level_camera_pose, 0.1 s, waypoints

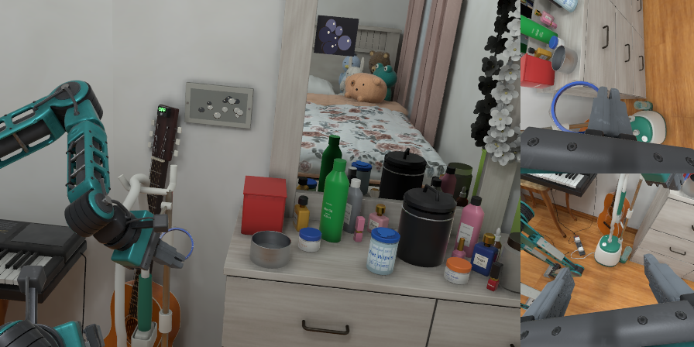R -233 489 598, -12 59 80, 91 -26 32, 94. L -119 504 896, 61 63 48, -18 70 -69, 3. Camera 1389, 3 33 94, 100 -8 0
R442622400488559580591474532094 L470626474561563548482570431003

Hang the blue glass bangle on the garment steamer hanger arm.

L452629466562558553465580452004
